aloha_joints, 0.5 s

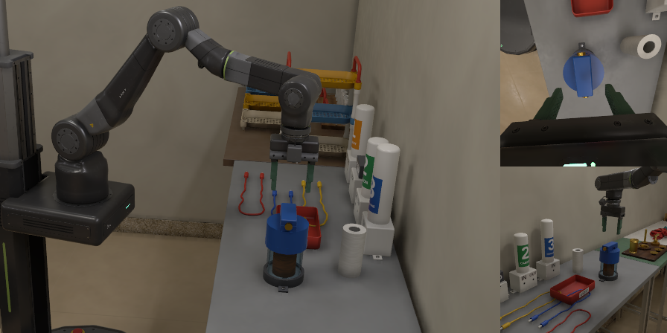R joints 9 47 49 0 83 70, 680 -158 1092, 0 0 -100, 98 19 0, 70. Torso joints 500. Camera 899 -1628 1743, -20 90 -38, 97 24 6
[0.150, 0.825, 0.863, 0.004, 1.449, 1.225, 0.64, 0.500]

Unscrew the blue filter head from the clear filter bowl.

[0.144, 0.889, 0.967, -0.005, 1.282, 1.247, 0.58, 0.500]
